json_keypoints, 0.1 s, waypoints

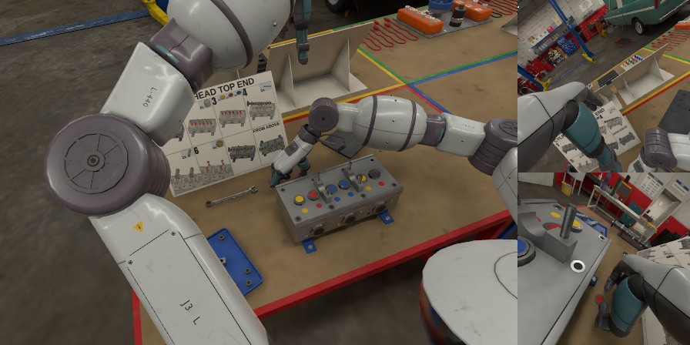R 741 18 14, 0 0 -100, -3 100 0, 12, tips 24 35 133, 26 82 136, 8 54 93. L 804 -16 437, 0 0 -100, -100 0 0, 119, tips 22 14 152, 30 -130 154, 6 -130 154. Base. Camera 169 248 752, 66 -16 -73, -32 -94 -9
{"right": {"points": [741.2, 18.2, 133.8, 741.4, 2.1, 13.7, 740.4, 34.5, 13.8], "thumb": [24.0, 35.1, 132.8], "index": [25.7, 81.7, 135.6], "middle": [8.5, 54.2, 93.4]}, "left": {"points": [804.5, -16.2, 557.4, 735.0, -16.2, 437.4, 874.0, -16.2, 437.4], "thumb": [21.5, 13.6, 151.9], "index": [29.9, -129.6, 153.6], "middle": [5.8, -130.2, 154.5]}, "base": [0.0, 0.0, 0.000]}

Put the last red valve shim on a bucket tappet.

{"right": {"points": [740.4, 19.0, 124.3, 739.6, 2.8, 4.3, 738.6, 35.0, 4.3], "thumb": [23.9, 34.4, 132.8], "index": [25.2, 81.9, 135.6], "middle": [8.5, 54.3, 93.6]}, "left": {"points": [804.4, -16.5, 557.8, 734.9, -16.4, 437.8, 873.9, -16.4, 437.8]}, "base": [0.1, 0.3, 0.000]}
